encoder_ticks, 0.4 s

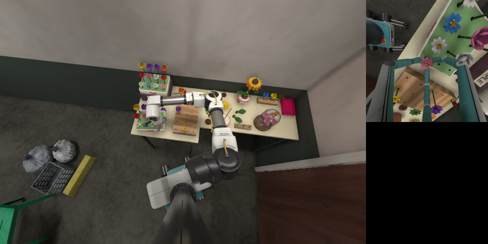R joints 68 23 -86 98 -117 88 -87, 459 13 107, 11 -3 -99, 94 -33 11, 33, tips 0 -23 199, 19 11 199, -21 12 199. Torso joints 478. Base. Camera 29 -24 1177, 34 -12 -93, -34 -94 0
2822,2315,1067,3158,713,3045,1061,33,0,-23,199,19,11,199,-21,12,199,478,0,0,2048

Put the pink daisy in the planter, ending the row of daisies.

2821,2315,1065,3157,712,3045,1061,39,0,-25,199,22,13,199,-24,14,199,477,0,0,2048
